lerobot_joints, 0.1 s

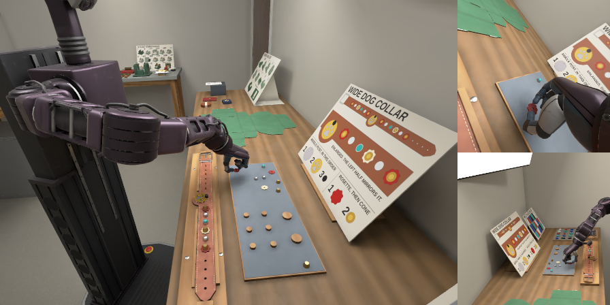R joints 90 19 -110 106 51 -47 60, 466 87 914, 0 0 -100, 70 72 0, 9, tips 14 24 91, 15 53 92, 6 37 57, -8 35 51, -18 34 46. Torso joints 675. Camera 642 -545 1339, -26 84 -48, 96 28 -4
{"j1.pos": 90.4, "j2.pos": 19.0, "j3.pos": -109.6, "j4.pos": 106.5, "j5.pos": 51.0, "j6.pos": -47.3, "j7.pos": 60.4, "grip.pos": 11, "thumb_x.pos": 14.2, "thumb_y.pos": 23.7, "thumb_z.pos": 90.7, "index_x.pos": 14.6, "index_y.pos": 53.2, "index_z.pos": 91.7, "middle_x.pos": 5.7, "middle_y.pos": 36.5, "middle_z.pos": 57.1, "ring_x.pos": -8.3, "ring_y.pos": 34.6, "ring_z.pos": 51.4, "little_x.pos": -18.4, "little_y.pos": 34.0, "little_z.pos": 46.5, "t1.pos": 674.6}

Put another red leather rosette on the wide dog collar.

{"j1.pos": 91.9, "j2.pos": 27.3, "j3.pos": -110.3, "j4.pos": 118.5, "j5.pos": 47.1, "j6.pos": -50.5, "j7.pos": 64.7, "grip.pos": 0, "thumb_x.pos": 14.3, "thumb_y.pos": 26.4, "thumb_z.pos": 89.6, "index_x.pos": 14.7, "index_y.pos": 50.3, "index_z.pos": 90.6, "middle_x.pos": 5.7, "middle_y.pos": 36.5, "middle_z.pos": 57.0, "ring_x.pos": -8.3, "ring_y.pos": 34.8, "ring_z.pos": 51.3, "little_x.pos": -18.2, "little_y.pos": 34.0, "little_z.pos": 46.4, "t1.pos": 675.4}
